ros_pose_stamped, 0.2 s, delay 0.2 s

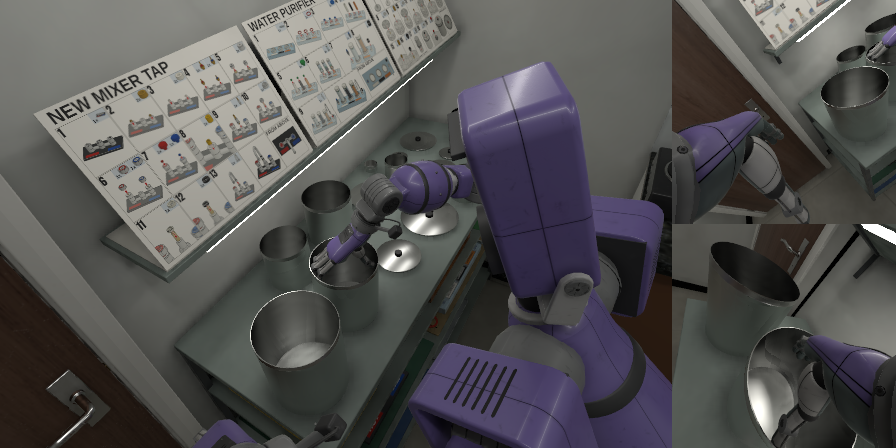R 497 -30 131, -5 -6 -100, 61 79 -8, 96, tips 2 -9 119, 19 127 108, 5 121 112, -11 126 107. L 304 408 302, 0 0 -100, -100 0 0, 96, tips 15 12 123, 21 -106 124, 4 -106 125, -13 -107 122. Base. Camera 65 436 847, 53 -54 -65, -78 -62 -11
right_pose: {position: {x: 0.4975, y: -0.0300, z: 0.1315}, orientation: {x: -0.322, y: -0.946, z: 0.036, w: 0.014}}
right_gripper: {position: 0.0960}
right_thumb: {thumb_x: 0.0020, thumb_y: -0.0093, thumb_z: 0.1191}
right_index: {index_x: 0.0194, index_y: 0.1271, index_z: 0.1085}
right_middle: {middle_x: 0.0047, middle_y: 0.1213, middle_z: 0.1117}
right_ring: {ring_x: -0.0114, ring_y: 0.1257, ring_z: 0.1074}
left_pose: {position: {x: 0.3042, y: 0.4084, z: 0.3015}, orientation: {x: 0.707, y: -0.707, z: 0.000, w: 0.000}}
left_gripper: {position: 0.0960}
left_thumb: {thumb_x: 0.0150, thumb_y: 0.0120, thumb_z: 0.1231}
left_index: {index_x: 0.0211, index_y: -0.1057, index_z: 0.1242}
left_middle: {middle_x: 0.0040, middle_y: -0.1062, middle_z: 0.1253}
left_ring: {ring_x: -0.0126, ring_y: -0.1069, ring_z: 0.1215}
base: {forward: 0.0000, left: 0.0000, turn_left: 0.000}

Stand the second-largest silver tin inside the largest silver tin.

right_pose: {position: {x: 0.4976, y: -0.0302, z: 0.1327}, orientation: {x: -0.322, y: -0.946, z: 0.035, w: 0.012}}
right_thumb: {thumb_x: 0.0234, thumb_y: -0.0555, thumb_z: 0.0788}
right_index: {index_x: 0.0233, index_y: 0.1381, index_z: 0.1006}
right_middle: {middle_x: 0.0017, middle_y: 0.1518, middle_z: 0.0894}
right_ring: {ring_x: -0.0145, ring_y: 0.1454, ring_z: 0.0901}
left_pose: {position: {x: 0.3041, y: 0.4084, z: 0.3014}, orientation: {x: 0.707, y: -0.707, z: 0.000, w: 0.000}}
base: {forward: -0.0001, left: 0.0000, turn_left: 0.000}
